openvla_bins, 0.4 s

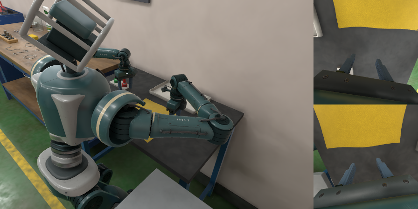R 90 71 1005, -4 83 56, 54 -45 71, 60. L -192 -103 1236, -5 82 57, -80 30 -52, 60. Base. Camera 710, 4 -82 -57

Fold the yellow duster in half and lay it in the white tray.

98 137 157 128 146 141 140 154 184 92 130 100 109 139 128 128 128
